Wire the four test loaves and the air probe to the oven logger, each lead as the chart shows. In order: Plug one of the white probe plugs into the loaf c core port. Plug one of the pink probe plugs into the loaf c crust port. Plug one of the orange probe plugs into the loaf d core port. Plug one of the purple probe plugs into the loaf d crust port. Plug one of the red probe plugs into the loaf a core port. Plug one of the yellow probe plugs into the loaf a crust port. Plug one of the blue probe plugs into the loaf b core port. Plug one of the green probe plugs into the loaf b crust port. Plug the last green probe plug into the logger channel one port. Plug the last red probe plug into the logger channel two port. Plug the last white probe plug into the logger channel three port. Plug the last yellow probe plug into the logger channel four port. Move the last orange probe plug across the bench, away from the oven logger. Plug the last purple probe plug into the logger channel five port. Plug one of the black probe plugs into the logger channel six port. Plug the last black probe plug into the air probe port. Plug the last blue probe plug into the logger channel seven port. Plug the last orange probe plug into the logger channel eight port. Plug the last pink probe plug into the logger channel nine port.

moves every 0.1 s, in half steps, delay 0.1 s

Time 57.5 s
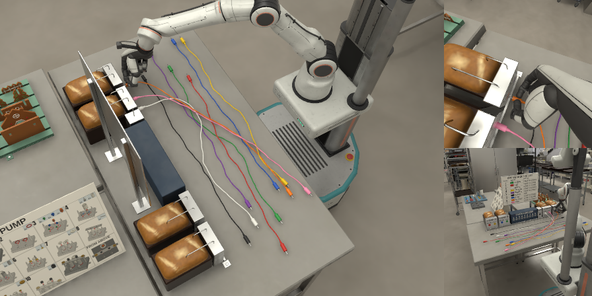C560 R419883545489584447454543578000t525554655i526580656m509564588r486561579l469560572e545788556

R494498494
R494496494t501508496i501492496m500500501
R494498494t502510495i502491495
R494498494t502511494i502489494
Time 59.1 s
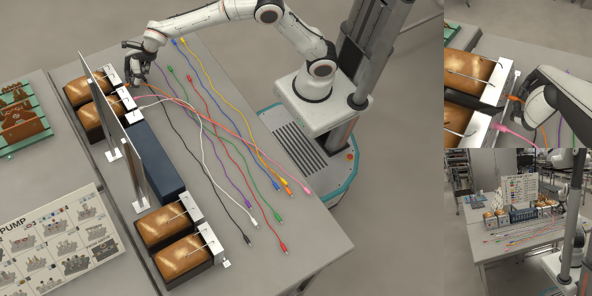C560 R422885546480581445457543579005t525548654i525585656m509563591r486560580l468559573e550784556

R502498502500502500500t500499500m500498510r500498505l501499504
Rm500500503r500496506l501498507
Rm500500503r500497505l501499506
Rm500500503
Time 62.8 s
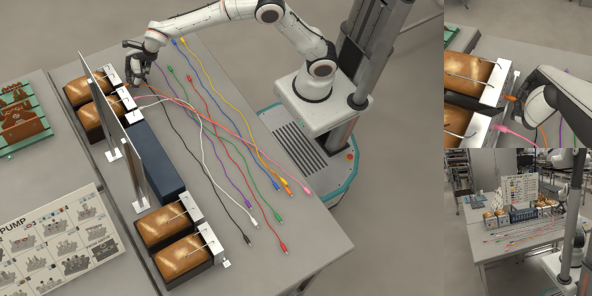C560 R421884546479581445458543580000t524553654i526578656m509562596r486559586l469557577e550784556

Rt500491502i498511501r500499504
Rt500494500r500500503l501498504
R502498500t500498499i500502500r500500503l500500502
Rl500500502
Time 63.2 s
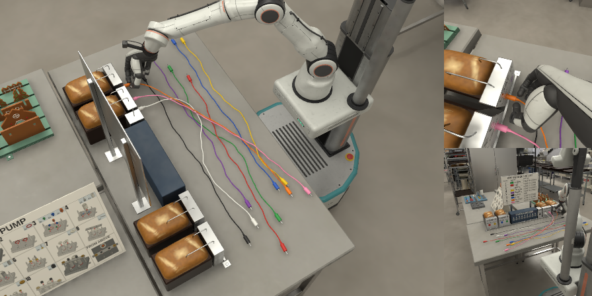C560 R421884545479581445458543580010t524544655i525589657m509562605r486559591l470555584e550784556

Rr500499502
hold
Rr500499501
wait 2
R504482512
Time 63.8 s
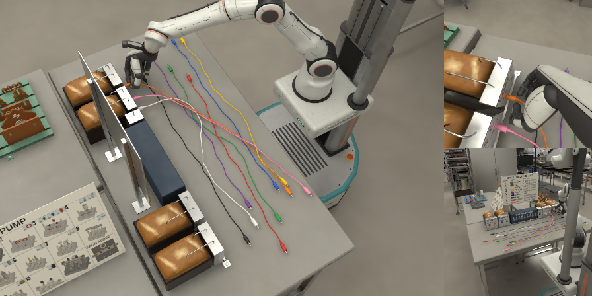C560 R421884545479581445458543580010t524544654i525589657m509562605r486557593l469555585e550784556

R508466524502506500500
R513464534506518498500
R517474538510528498500
R517482538512532498500
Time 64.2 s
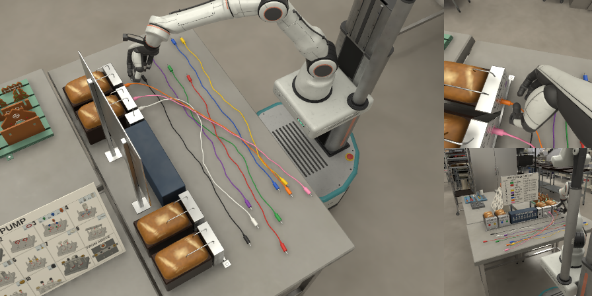C560 R423878553473583451469541586010t524544654i525589657m509562605r486557594l469555585e553781557

R517490534512534496500
R517496532512534496500
R515500528512534496500
R515502526512534496500
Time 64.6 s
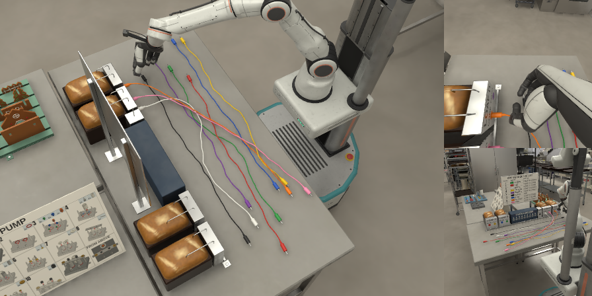C560 R426877561464588468496533594010t524544654i525589657m509562605r486557594l469555585e554781555

R514504524512534496500
R512502524512534496500
R512504524512534496500
R512506524512536496500
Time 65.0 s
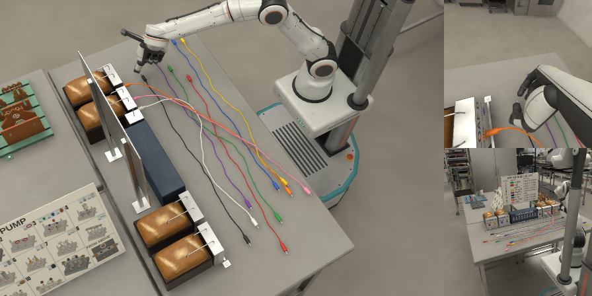C560 R428878567460590483518526595010t524544654i525589657m509562605r486557594l469555585e551784552

R512504524512534496500
R510504522512534496500
R510506522512534496500
R510508522514534496500
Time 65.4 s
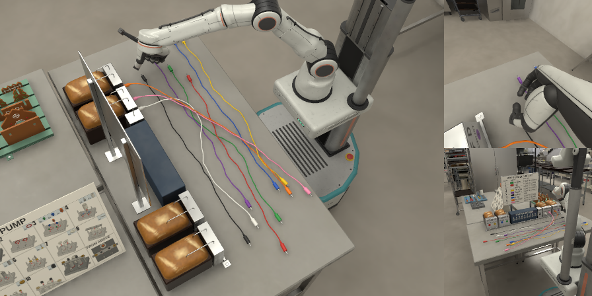C560 R430879574461592503546517587010t524544654i525589657m509562605r486557594l469555585e545789550

R510506524512534498500
R509506526512534498500
R509508528512536496500
R511510530512534496500
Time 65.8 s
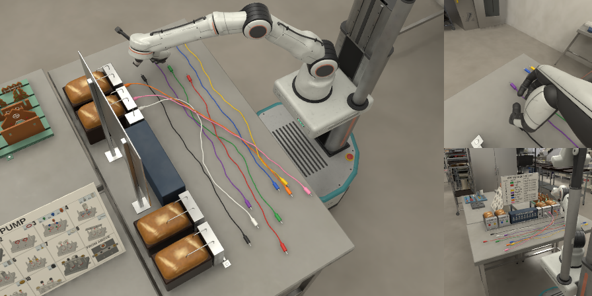C560 R432880580465592518565510576010t524544654i525589657m509562605r486557594l469555585e537799549

R511510532512534496500
R513514536512534496500
R513520536512532498500
R511528528508526498500
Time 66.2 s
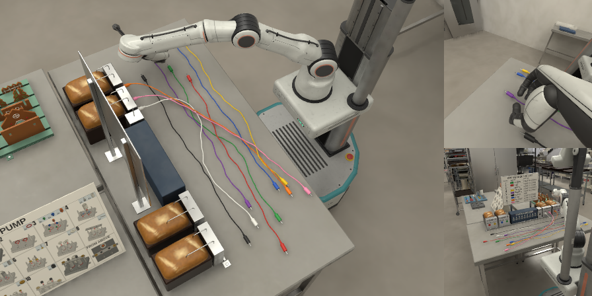C560 R435884589475590535583502555010t524544654i525589657m509562605r486557594l469555585e529812551

R506530518506516498500
R504520510
R504506502
R504498500
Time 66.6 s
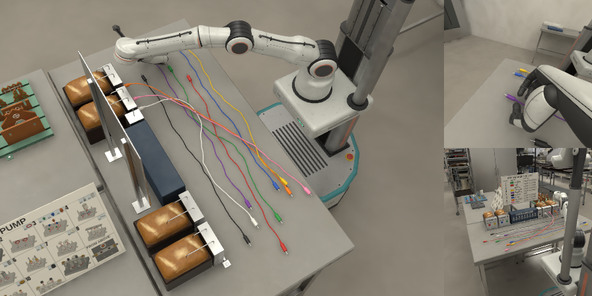C560 R436888591477590538586500551010t524544654i525589657m509562605r486557594l469555585e526818551

hold
R502500502
R502504516
R505512530500502500500
R505522532
